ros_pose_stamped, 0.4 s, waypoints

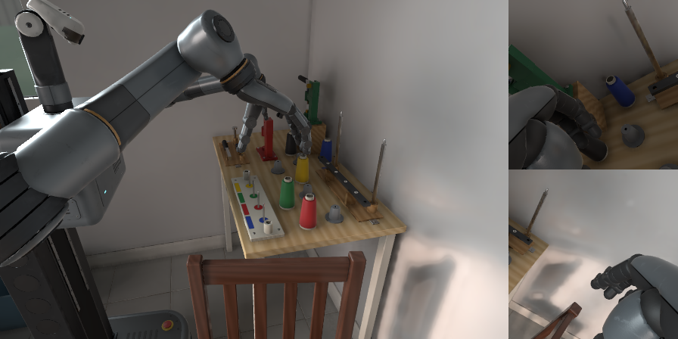R 514 -207 385, 1 1 -100, 100 0 1, 96, tips 17 -13 122, 29 106 123, 6 107 125, -18 107 121. L 634 416 236, -1 0 -100, -94 -34 1, 45, tips 17 -16 123, 26 -77 124, 6 -77 124, -13 -40 66. Base. Camera 411 -766 628, 11 88 -47, 99 -13 -2
right_pose: {position: {x: 0.5145, y: -0.2074, z: 0.3851}, orientation: {x: -0.707, y: -0.707, z: -0.004, w: 0.001}}
right_gripper: {position: 0.0960}
right_thumb: {thumb_x: 0.0169, thumb_y: -0.0127, thumb_z: 0.1219}
right_index: {index_x: 0.0291, index_y: 0.1060, index_z: 0.1235}
right_middle: {middle_x: 0.0056, middle_y: 0.1070, middle_z: 0.1246}
right_ring: {ring_x: -0.0180, ring_y: 0.1068, ring_z: 0.1211}
left_pose: {position: {x: 0.6341, y: 0.4159, z: 0.2365}, orientation: {x: 0.817, y: -0.577, z: -0.004, w: 0.003}}
left_gripper: {position: 0.0446}
left_thumb: {thumb_x: 0.0171, thumb_y: -0.0160, thumb_z: 0.1235}
left_index: {index_x: 0.0263, index_y: -0.0770, index_z: 0.1245}
left_middle: {middle_x: 0.0056, middle_y: -0.0771, middle_z: 0.1238}
left_ring: {ring_x: -0.0131, ring_y: -0.0404, ring_z: 0.0660}
base: {forward: 0.0000, left: 0.0000, turn_left: 0.000}

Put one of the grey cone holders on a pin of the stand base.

right_pose: {position: {x: 0.5145, y: -0.2082, z: 0.3848}, orientation: {x: -0.707, y: -0.707, z: -0.004, w: 0.000}}
left_pose: {position: {x: 0.7391, y: 0.4368, z: 0.1341}, orientation: {x: 0.874, y: -0.486, z: -0.001, w: -0.001}}
left_gripper: {position: 0.0477}
left_thumb: {thumb_x: 0.0171, thumb_y: -0.0147, thumb_z: 0.1232}
left_index: {index_x: 0.0262, index_y: -0.0790, index_z: 0.1244}
left_middle: {middle_x: 0.0056, middle_y: -0.0790, middle_z: 0.1246}
left_ring: {ring_x: -0.0130, ring_y: -0.0404, ring_z: 0.0659}
